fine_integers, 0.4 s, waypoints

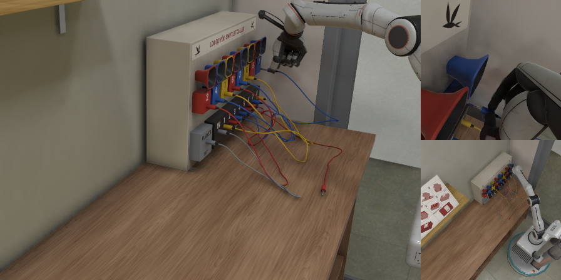R 761 -445 190, 30 2 -95, 7 -100 0, 0, tips 25 51 154, 26 78 157, 9 64 89, -14 61 80, -31 59 72. Base. Camera 166 1379 684, 39 -84 -37, -90 -43 4
76117,-44471,18967,-30918,-1069,-4708,0,2458,5147,15447,2596,7838,15692,936,6447,8872,-1415,6062,7962,-3110,5918,7206,0,0,0

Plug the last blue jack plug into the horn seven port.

77373,-44410,18907,-30920,-1084,-4740,0,2621,6384,14858,2901,6660,15010,937,6394,8966,-1482,6025,7984,-3049,5917,7201,-7,50,1
